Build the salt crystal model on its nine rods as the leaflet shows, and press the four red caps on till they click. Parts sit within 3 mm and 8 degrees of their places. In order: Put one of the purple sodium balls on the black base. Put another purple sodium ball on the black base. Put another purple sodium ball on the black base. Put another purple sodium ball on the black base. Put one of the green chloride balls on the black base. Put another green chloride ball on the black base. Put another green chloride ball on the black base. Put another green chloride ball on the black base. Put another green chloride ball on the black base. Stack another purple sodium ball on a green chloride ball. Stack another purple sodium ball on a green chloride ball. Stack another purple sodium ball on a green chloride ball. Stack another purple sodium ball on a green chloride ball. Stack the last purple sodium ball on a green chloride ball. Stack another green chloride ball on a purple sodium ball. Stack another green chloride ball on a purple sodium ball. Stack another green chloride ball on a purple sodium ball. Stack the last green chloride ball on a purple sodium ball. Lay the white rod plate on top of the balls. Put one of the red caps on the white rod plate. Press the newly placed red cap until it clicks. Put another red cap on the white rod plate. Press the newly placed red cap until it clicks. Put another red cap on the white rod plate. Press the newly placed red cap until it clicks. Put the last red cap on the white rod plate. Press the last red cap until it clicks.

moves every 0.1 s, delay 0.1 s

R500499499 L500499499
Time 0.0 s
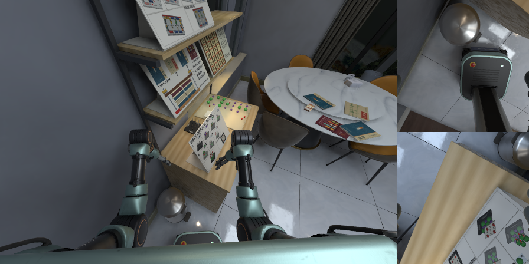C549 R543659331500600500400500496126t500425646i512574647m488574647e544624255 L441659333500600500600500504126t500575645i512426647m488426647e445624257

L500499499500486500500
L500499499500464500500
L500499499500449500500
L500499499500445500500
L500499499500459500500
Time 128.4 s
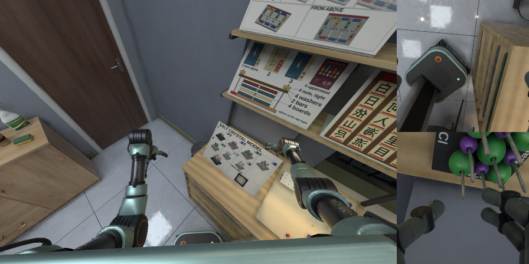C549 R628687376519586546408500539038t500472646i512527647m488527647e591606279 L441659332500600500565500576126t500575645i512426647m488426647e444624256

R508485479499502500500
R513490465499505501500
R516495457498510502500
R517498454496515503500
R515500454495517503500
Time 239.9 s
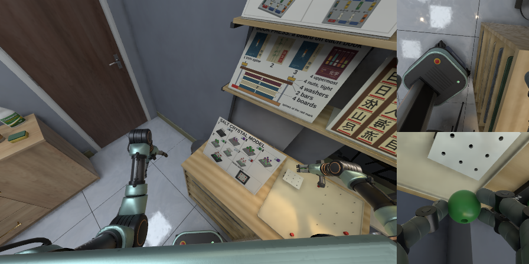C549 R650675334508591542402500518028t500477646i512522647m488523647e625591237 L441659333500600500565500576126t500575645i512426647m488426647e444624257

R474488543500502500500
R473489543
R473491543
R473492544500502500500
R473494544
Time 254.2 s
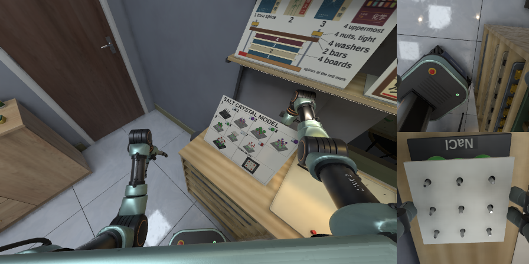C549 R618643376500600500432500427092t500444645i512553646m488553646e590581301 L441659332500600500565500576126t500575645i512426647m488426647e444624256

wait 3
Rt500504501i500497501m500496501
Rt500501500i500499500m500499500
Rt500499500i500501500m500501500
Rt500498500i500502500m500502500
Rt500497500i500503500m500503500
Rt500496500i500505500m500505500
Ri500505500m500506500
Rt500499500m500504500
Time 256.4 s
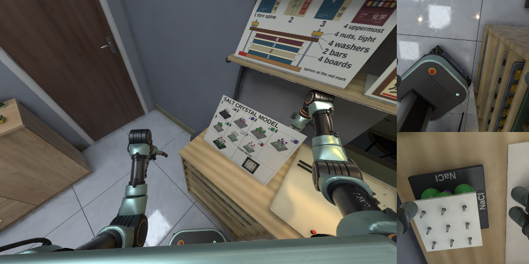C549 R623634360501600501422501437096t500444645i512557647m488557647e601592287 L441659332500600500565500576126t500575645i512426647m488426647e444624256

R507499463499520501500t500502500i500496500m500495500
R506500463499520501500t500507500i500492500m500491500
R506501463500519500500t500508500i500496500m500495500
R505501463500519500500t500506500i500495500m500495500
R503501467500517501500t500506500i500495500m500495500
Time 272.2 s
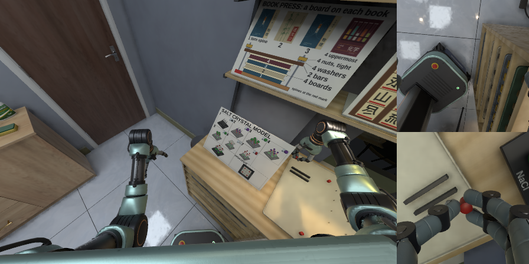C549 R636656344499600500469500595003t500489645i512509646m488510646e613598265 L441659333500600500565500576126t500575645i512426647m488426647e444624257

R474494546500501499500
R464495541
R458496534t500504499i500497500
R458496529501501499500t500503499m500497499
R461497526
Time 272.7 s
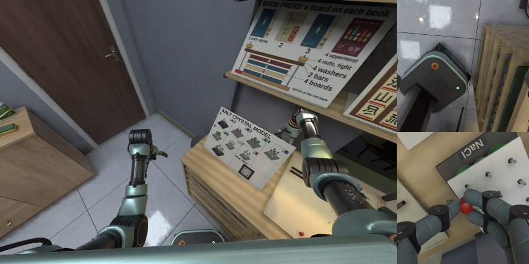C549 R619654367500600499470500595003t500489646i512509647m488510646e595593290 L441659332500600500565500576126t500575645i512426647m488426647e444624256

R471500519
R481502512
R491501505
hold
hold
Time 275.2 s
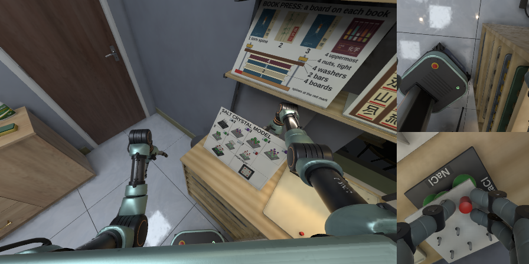C549 R608659376500600500471500596014t500484646i512515647m488515647e585587300 L441659332500600500565500576126t500575645i512426647m488426647e444624256

R499490498t500501500
R499490497
R499493497
hold
hold
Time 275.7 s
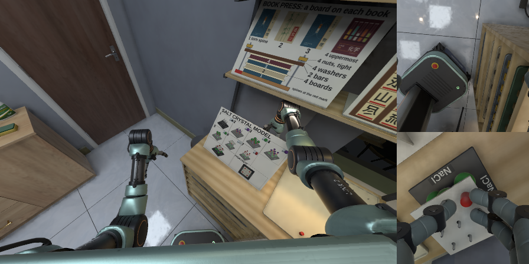C549 R608656375500600500471500596013t500485646i512515647m488515647e586589299 L441659332500600500565500576126t500575645i512426647m488426647e444624256

Rt500505500i500495500m500496500
Rt500506500i500494500m500495500
Rt500506500i500494500m500495500
Rt500506500i500493500m500495500
Rt500505500m500495500
R500501499i500496499m500495500
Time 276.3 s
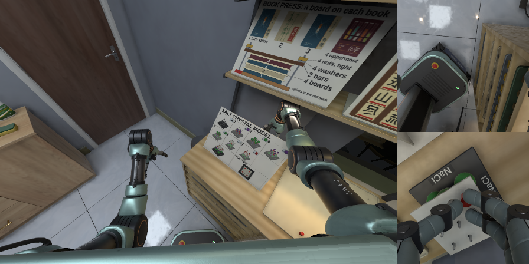C549 R608656375500600500471500596000t500493646i512507647m488509647e586589299 L441659332500600500565500576126t500575645i512426647m488426647e444624256

R500504499t500508497i500493497m500494498
R499505499t500513493i500489495m500490495
R499505498t500518490i500485493m500487494
R499507497t500528480i500476486m500479488
R499507498t500527481
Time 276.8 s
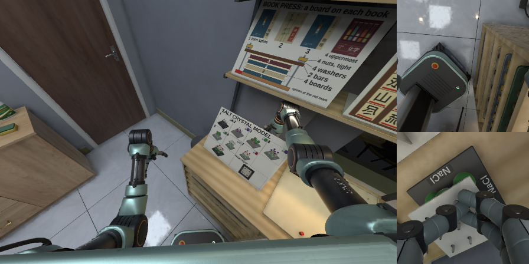C549 R609657376500600500471500596000t500498644i512502646m488503645e586588300 L441659333500600500565500576126t500575645i512426647m488426647e445624257

R499506499i500479487
Rt500523484
Ri500481489
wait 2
R498501501t500519489i500485492m500486493
R498499501t500513493i500490495m500490496
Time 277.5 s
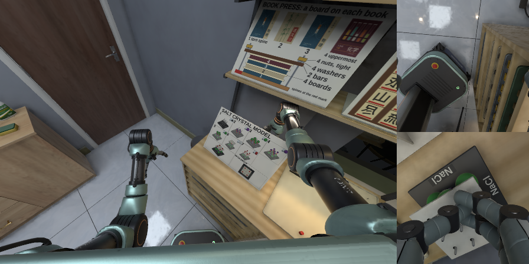C549 R609658376500600500471500596000t500500642i512499644m488501644e586587301 L441659333500600500565500576126t500575645i512426647m488426647e445624257

R498496500t500508496i500494497m500495498
R498495500t500507497i500496498m500496498
Rt500502499i500500499m500500499
R499496499t500493500i500508500m500507500
Rt500487501i500513501m500511501
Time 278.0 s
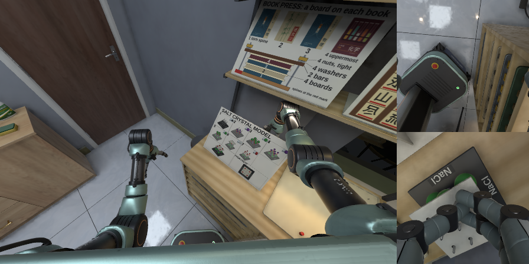C549 R608657375500600500471500596000t500498644i512501646m488503645e585588299 L441659332500600500565500576126t500575645i512426647m488426647e444624256

Rt500486502
Rt500491502
Rm500503501
hold
hold
R499502499
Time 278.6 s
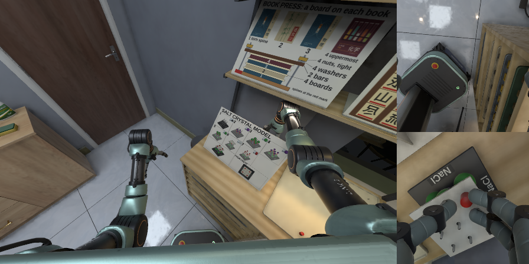C549 R608657375500600500471500596012t500485645i512514647m488514647e585589299 L441659332500600500565500576126t500575645i512426647m488426647e444624256

R499505499
R499506498
R499505498
hold
hold
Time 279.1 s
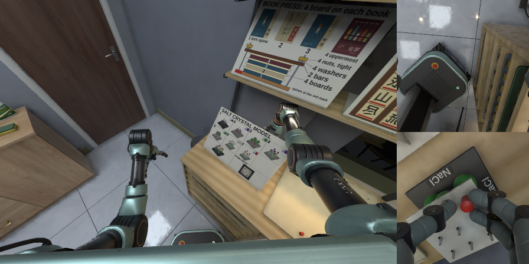C549 R608660375500600500471500596012t500485645i512514647m488514647e585588300 L441659332500600500565500576126t500575645i512426647m488426647e444624256

Rt500504500i500496500m500495500
Rt500505500i500495500
Rt500505500i500495500m500494500
Rt500505500i500500499m500499499
Rt500501499i500498499m500498499
hold
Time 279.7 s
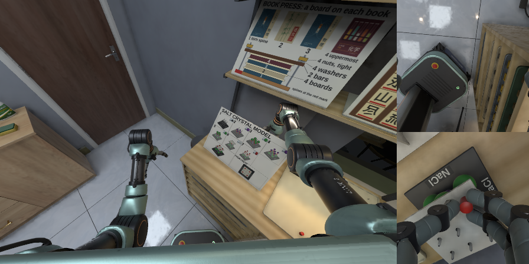C549 R608660375500600500471500596005t500489646i512512647m488511647e585588300 L441659332500600500565500576126t500575645i512426647m488426647e444624256

Ri500497499m500497499
R499497498
R499495498
R499495498m500498499
hold
hold
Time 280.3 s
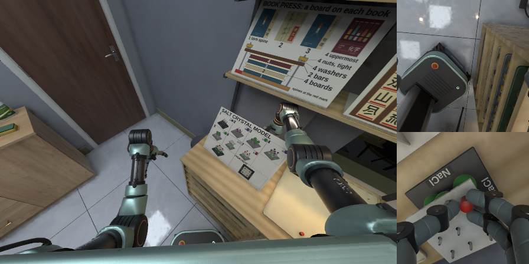C549 R608659375500600500471500596006t500488645i512511647m488511647e585588299 L441659332500600500565500576126t500575645i512426647m488426647e444624256

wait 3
Ri500499500m500499500
Rt500501500i500499500m500499500
Rt500499500i500501500m500501500
Rt500497500i500503500m500503500
Rt500496500i500503500m500503500
Rm500503500
hold
hold
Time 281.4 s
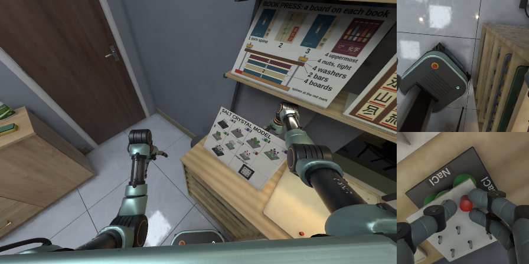C549 R608659375500600500471500596013t500485645i512515647m488514647e585588300 L441659332500600500565500576126t500575645i512426647m488426647e444624256

R500495498
R500487497m500500499
R504483492
R513487480500501500500
R522494468500503500500t500499500m500501500
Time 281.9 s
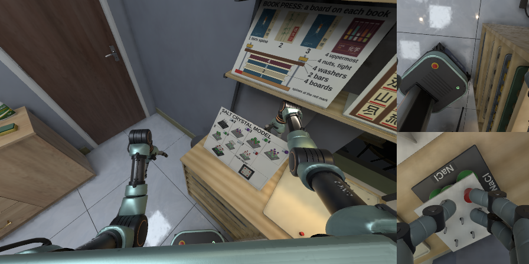C549 R610654373500600500471500596014t500484645i512515647m488515646e587590297 L441659332500600500565500576126t500575645i512426647m488426647e445624256

R528500460500507500500
R531503457500510500500t500499500i500501499m500501500
R532504456499511501500t500499500
R532504455499513501500t500499500i500502500m500501500
R531503457500513500500t500499500
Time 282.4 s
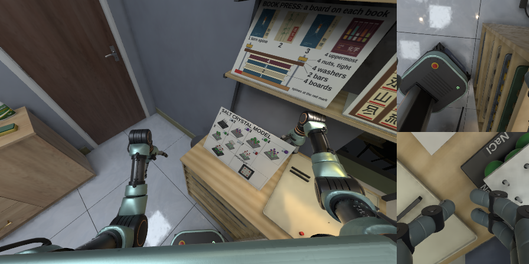C549 R626655352500600500486500599016t500483645i512515646m488516646e602600277 L441659332500600500565500576126t500575645i512426647m488426647e444624256

R532502455500514500500t500498500i500502500m500502500
R532501454500514500500t500499500
R530500458500512500500
R526500462500511501500
R520499470500509501500t500499500i500501500
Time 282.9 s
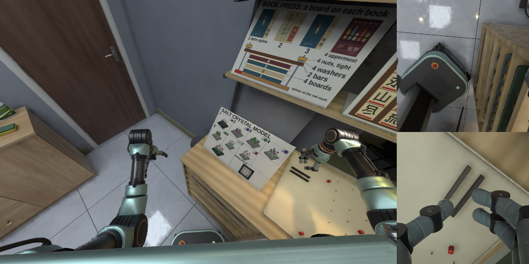C549 R643657329501600500511500599019t500482645i512517646m488518646e621593254 L441659333500600500565500576126t500575645i512426647m488426647e444624257

R513498479500506500500
R508498487500504500500
hold
R500499497
hold
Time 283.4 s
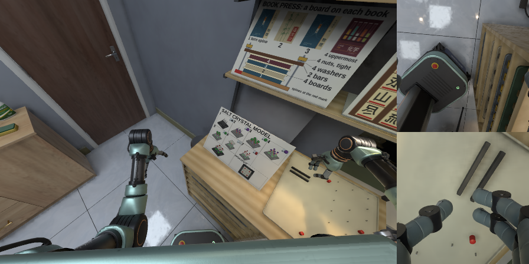C549 R649657321500600500520500598020t500481645i512518646m488518646e629584245 L441659333500600500565500576126t500575645i512426647m488426647e444624257

hold
R500499499
L499496499
Re495501503 L499492499e500493501
Re493500503 L500488499e500487501
Re492499504 L499486499e500484500
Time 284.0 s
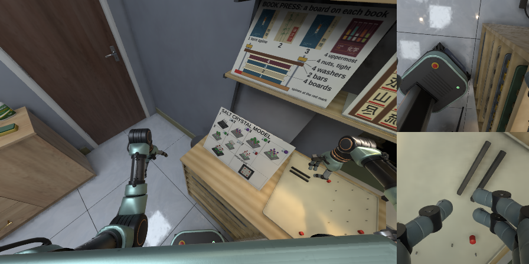C549 R649658321500600500520500598020t500481645i512518646m488518646e628585245 L441658333500600500565500576126t500575645i512426647m488426647e444624257

Re491498504 L499484499e500483501
Re490496505 L499482499e500481501
Re489495505 L499480499e500480501
Re490495506 L499480499e500481501
Re490494506 L499481499e500481501
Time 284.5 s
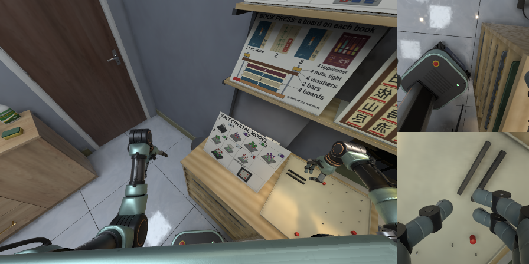C549 R649668321500600500520500598020t500481645i512518646m488518646e624592247 L441659333500600500565500576126t500575645i512426647m488426647e444624257

Re491494506 L499483499e500483501
R499498499e492494505 L499485499e500485501
Re494495504 L499488499e500489501
L499492499e500493501
Le500497501
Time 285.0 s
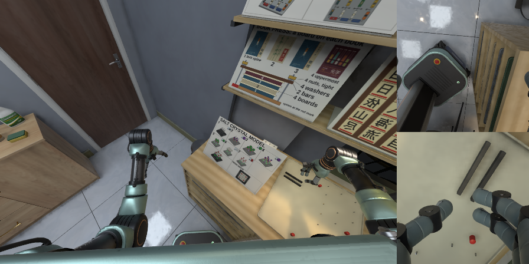C549 R649676321500600500520500598020t500481645i512518646m488518646e620597249 L441659333500600500565500576126t500575645i512426647m488426647e444624257

hold
hold
R503497493500502500500
R508497487500504500500t500499500i500501500m500501500
R514498478500507500500
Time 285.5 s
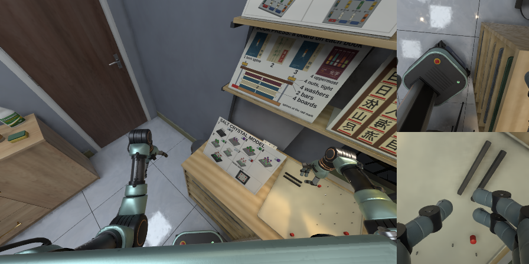C549 R649677320500600500521500598020t500481645i512518646m488518646e620597248 L441659333500600500565500576126t500575645i512426647m488426647e444624257

R519499470500509500500m500502500
R525499462500511500500m500501500
R527500457501512500500t500499500i500501500m500501500
R528501453500513500500m500501500
R526502452500514500500t500499500i500501500 L499499499
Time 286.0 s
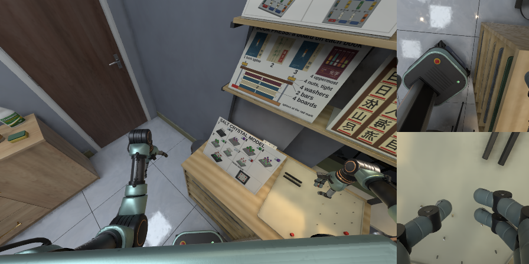C549 R661677303500600500538500593023t500480645i512519646m488519647e628585238 L441659333500600500565500576126t500575645i512426647m488426647e444624257

R524503453500513500500t500499500i500501500m500501500
R523504451500512500500
R521505451500510500500
R520507450500508500500
R516508456500504500500
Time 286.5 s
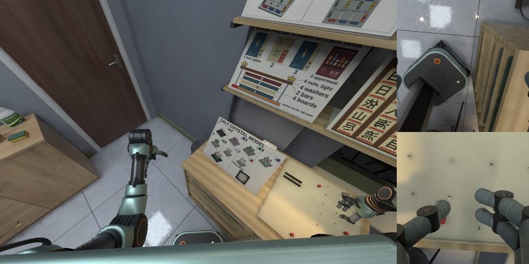C549 R675680276500600500558500581025t500478645i512520647m488520647e635570230 L441659333500600500565500576126t500575645i512426647m488426647e444624257

R513510463
R509513475
R505516485
R501517493
R499516497
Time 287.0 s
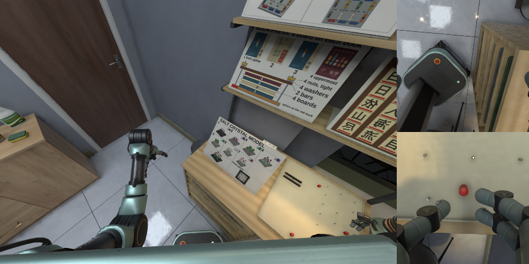C549 R681687260500600500561500579025t500478645i512520647m488520647e632576226 L441659333500600500565500576126t500575645i512426647m488426647e444624257

R499510499
hold
hold
R499498499
R499499499t500501500
R499505499t500504499i500497499m500497499
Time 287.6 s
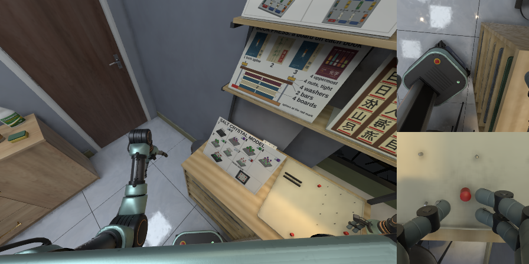C549 R681692259500600500561500579025t500478645i512520647m488520647e629583227 L441659333500600500565500576126t500575645i512426647m488426647e444624257

R499512499t500503500i500497500m500497500
R499514499t500505500i500496500m500496500
R499513499i500496500m500496500
R499508499t500502500i500499500m500499500
Rt500504499i500497499m500497499
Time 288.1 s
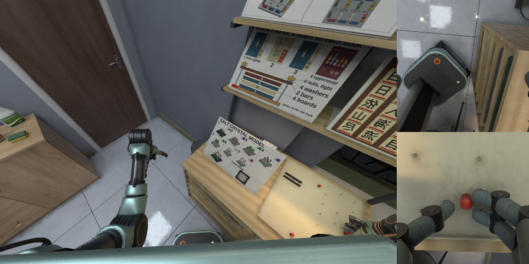C549 R681698259500600500561500579016t500484645i512517646m488516646e625591231 L441659333500600500565500576126t500575645i512426647m488426647e444624257

R499499499t500501500i500499500m500499500
Rt500503499i500498500m500498500
Rt500504501i500497501m500497501
Ri500496501m500496501
Rt500504500i500496500m500496500
Rt500501500i500494500m500494500
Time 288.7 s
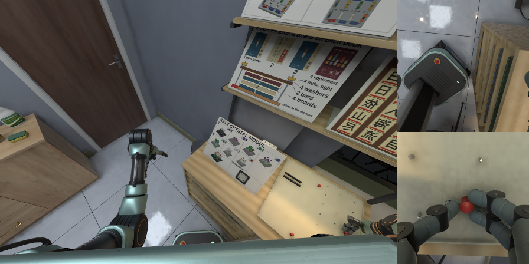C549 R681699259500600500561500579007t500489646i512513647m488513647e624592232 L441659333500600500565500576126t500575645i512426647m488426647e444624257

R499498499t500501499i500499499m500498499
Rt500505498i500497498m500497498
Rt500506497
Rt500506498i500497499
Rm500497499
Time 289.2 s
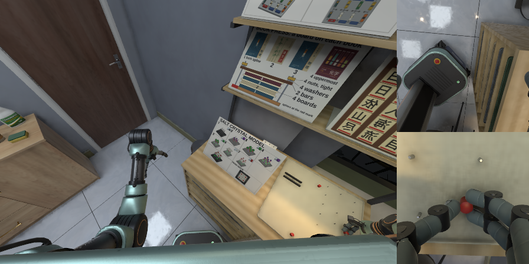C549 R681699259500600500561500579004t500490645i512511646m488511646e624592232 L441659333500600500565500576126t500575645i512426647m488426647e444624257

R499498499t500504499
R499496499
R499492499
R500484499
R498477501
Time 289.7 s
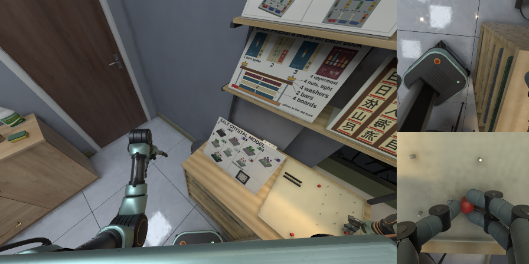C549 R681698259500600500561500579004t500490645i512511647m488511646e625590230 L441659333500600500565500576126t500575645i512426647m488426647e444624257

R491476510
R484479521
R478483533
R474486541
R472488545
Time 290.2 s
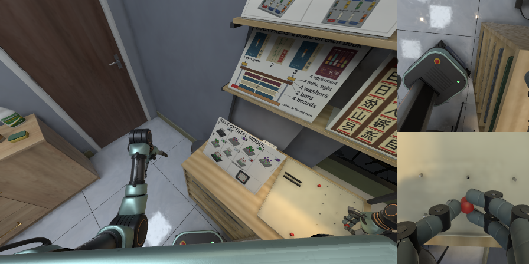C549 R676688268500600500561500579004t500490645i512511647m488511646e632577227 L441659333500600500565500576126t500575645i512426647m488426647e444624257

R473490543
R472490543
R472489544
R472490544
R472491543
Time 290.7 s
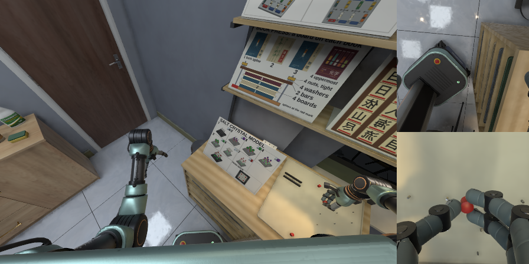C549 R661682293500600500561500579004t500490645i512511647m488511646e630582233 L441659333500600500565500576126t500575645i512426647m488426647e444624257

R474491539
R479492532
R485495522
R489496515
R495497506
